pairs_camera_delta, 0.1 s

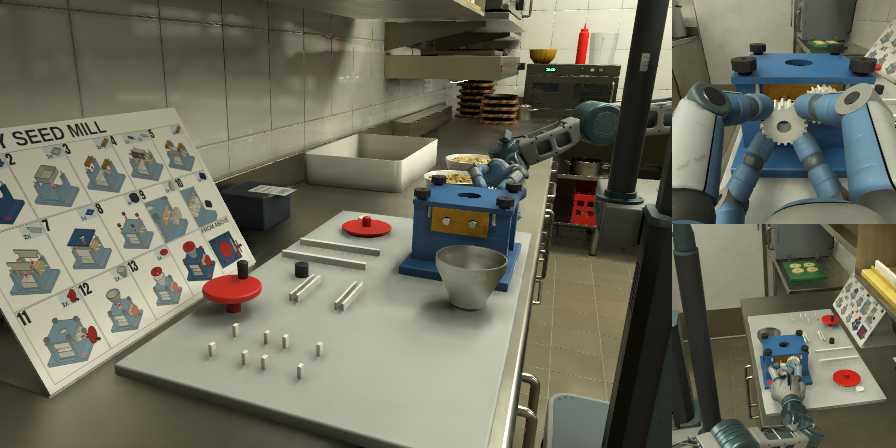R 287 -48 984, -40 27 -87, -65 58 49, 31, tips 0 -25 157, 25 0 157, 0 25 157, -25 0 157. Base. Camera 1199, 1 -95 -30

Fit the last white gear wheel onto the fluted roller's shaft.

position x=-3 y=+1 z=-5 grip=-15 thumb thumb_x=+0 thumb_y=+15 thumb_z=-7 index index_x=-27 index_y=+0 index_z=-15 middle middle_x=+1 middle_y=-27 middle_z=-15 ring ring_x=+27 ring_y=+0 ring_z=-15 | base forward=+0 left=+0 turn_left=+0.0
